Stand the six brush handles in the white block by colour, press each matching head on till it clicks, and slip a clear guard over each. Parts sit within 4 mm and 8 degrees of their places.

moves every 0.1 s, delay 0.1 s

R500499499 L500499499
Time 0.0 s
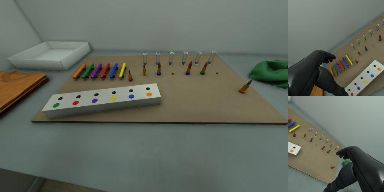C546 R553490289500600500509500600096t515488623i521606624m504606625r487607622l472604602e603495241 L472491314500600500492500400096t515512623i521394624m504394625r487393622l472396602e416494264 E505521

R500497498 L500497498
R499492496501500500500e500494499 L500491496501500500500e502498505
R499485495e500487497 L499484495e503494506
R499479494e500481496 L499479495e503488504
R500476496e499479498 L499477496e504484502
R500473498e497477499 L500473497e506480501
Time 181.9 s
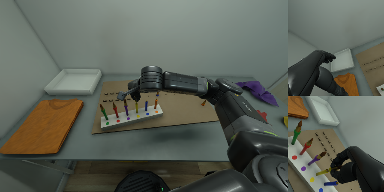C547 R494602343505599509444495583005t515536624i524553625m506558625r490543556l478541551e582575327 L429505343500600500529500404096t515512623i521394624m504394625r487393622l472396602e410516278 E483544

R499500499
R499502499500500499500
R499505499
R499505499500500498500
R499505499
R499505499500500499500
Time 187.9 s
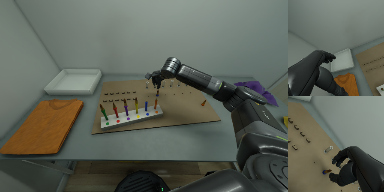C547 R526615383508599507468496595025t515527625i524566625m506566625r490540566l478539560e599579317 L429505343500600500529500404096t515512623i521394624m504394625r487393622l472396602e409516278 E483544

R509517510
R503508503
hold
hold
hold
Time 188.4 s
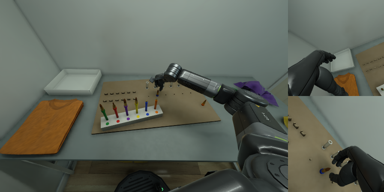C547 R531623388508599507468496594025t515527625i524566625m506566625r490540566l478539560e600580316 L429505343500600500529500404096t515512623i521394624m504394625r487393622l472396602e409516278 E483544

R499503499
R498508499
R497516499500501501500
R497521499
R498524499
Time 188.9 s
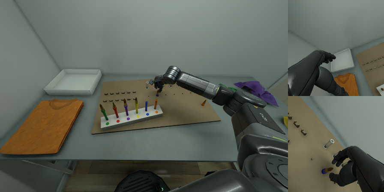C547 R530628388507600507468495595025t515527625i524566625m506566625r490540566l478539560e600582316 L429505343500600500529500404096t515512623i521394624m504394625r487393622l472396602e409516278 E483544

R498523499
R499518499
R499513499
R500506499
hold
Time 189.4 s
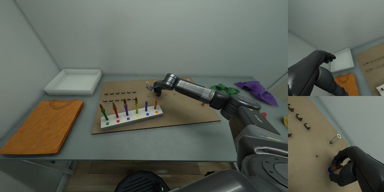C547 R530638388507600507468495595025t515527625i524566625m506566625r490540566l478539560e598586315 L429505343500600500529500404096t515512623i521394624m504394625r487393622l472396602e409516278 E483544

hold
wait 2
Rt500504500i500497500m500498500
R500499499t500506500i500495500m500495500
Ri500495500
Rt500505500i500495500m500495500
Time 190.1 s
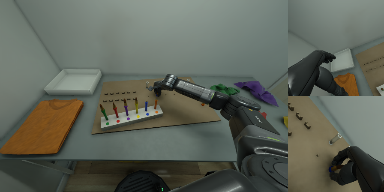C547 R530638388507600507468495595017t515531625i524562625m506563625r490540566l478539560e598586314 L429505343500600500529500404096t515512623i521394624m504394625r487393622l472396602e409516278 E483544

Rt500505500i500495500m500495500
R499499499t500505500i500495500m500495500
Rt500505500i500494500m500495500
Rt500500499i500494500m500500499
Rt500505498i500498499m500498499
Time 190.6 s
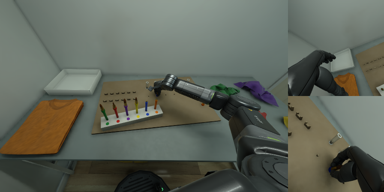C547 R530638388507599507468495595007t515535625i524556626m506558626r490540566l478539560e598587314 L429505343500600500529500404096t515512623i521394624m504394625r487393622l472396602e409516278 E483544

Rt501510497i499498498m500496498r500501498l501501498
Rt501511497m500495498r500500497
R500497499t501509498i499497499l501501497
R500491499i499496499r500500497
R499482498r500500497l501500498
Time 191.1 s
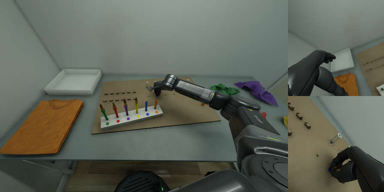C547 R530638388507600507468495595006t515537624i524556626m506559626r490540563l479540557e598587314 L429505343500600500529500404096t515512623i521394624m504394625r487393622l472396602e409516278 E483544

R495470490501498500500r500500497l500500498
R490463480501495500500e507485502
R484459470500493500500r500500497l500500498
R481461463500492500500
R478463457500492500500t501510497i499495498m499494498r500501497l500501498
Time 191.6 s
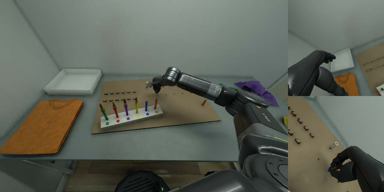C547 R525622380506599509462494592006t515537625i524556626m506559625r490540559l479540554e601581315 L429505343500600500529499404096t515512623i521394624m504394625r487393622l472396602e409516278 E483544

R477466456500492500500t501511496m499493497l500501498
R476468455500492500500
R475469454500491500500t501511496r500501499l500501498
R477472455500492499500
R478476459499493500500r500501499
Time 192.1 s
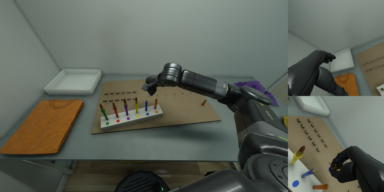C547 R514606358505599510449493586005t515537624i524555625m506558625r490541557l478541551e601577316 L429505343500600500529500404096t515512623i521394624m504394625r487393622l472396602e409516278 E483544

R483486468499495500500
R489495479e492497505
R495500490t500507498i499497499m501495498r499501499
hold
R500499499m500495498r500501500
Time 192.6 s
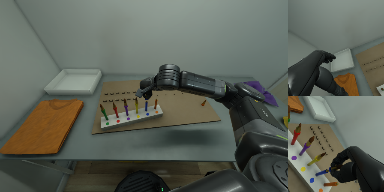C547 R508602347504599510445494583005t515537624i524555625m506558625r490542556l478542551e596576320 L429505343500600500529500404096t515512623i521394624m504394625r487393622l472396602e409516278 E483544

hold
hold
R500500499
R500502499500500499500
R500505499
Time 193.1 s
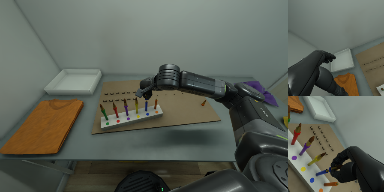C547 R508602347504599510445494583005t515536624i524555625m506558626r490543556l478542551e596576320 L429505343500600500529500404096t515512623i521394624m504394625r487393622l472396602e409516278 E483544

R499506499501500499500
R499505498501500499500
R499505498
R500505499
R500505499
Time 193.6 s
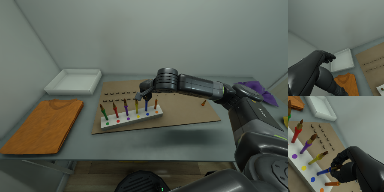C547 R508605347506599510444495583005t515536624i524555625m506558626r490543556l478542551e596577320 L429505343500600500529500404096t515512623i521394624m504394625r487393622l472396602e409516278 E483544

R500505499
R500505498
R500506498t500509497
R501508498t500510497i499496499m500494498
R501509498t500511496i499495498m500494497
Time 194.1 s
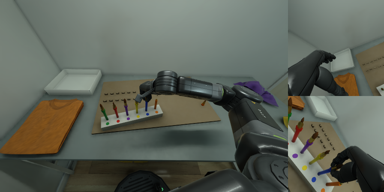C547 R508607347506599511444494583005t515537624i524555625m506558625r490543556l478542551e596578319 L429505343500600500529500404096t515512623i521394624m504394625r487393622l472396602e409516278 E483544

R502510498m500494498
R501511498
R501512498m500495499
R501514497
R502516497
